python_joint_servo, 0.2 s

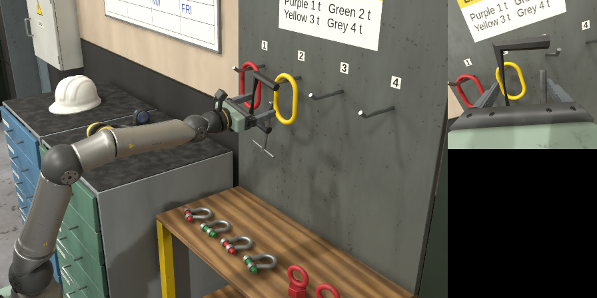R joints 64 21 64 84 -21 -9 14, 720 -139 1369, 100 -1 10, 1 -98 -20, 98. Torso joints 436. Base. Camera -193 -1289 1887, 51 75 -41, 82 -57 -1
arm.servo_j([1.117, 0.363, 1.109, 1.473, -0.361, -0.165, 0.238])
arm.gripper.move(0.098)
torso.move(0.436)
base.move(0.000, 0.000, 0.000)

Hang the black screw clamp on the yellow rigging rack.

arm.servo_j([1.122, 0.359, 1.113, 1.476, -0.360, -0.173, 0.241])
arm.gripper.move(0.088)
base.move(0.002, -0.061, 0.001)
